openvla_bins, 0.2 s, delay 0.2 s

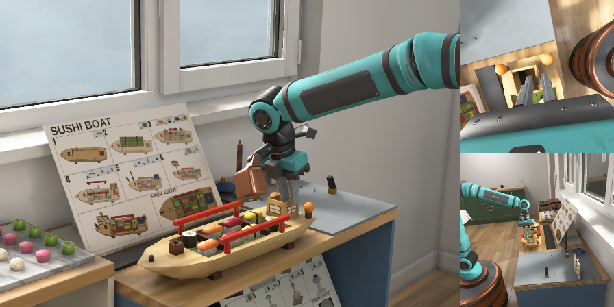R 136 101 1584, 20 87 46, 72 19 -67, 18. Camera 596, 2 -97 -25

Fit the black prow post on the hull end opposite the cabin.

144 121 161 124 127 132 41
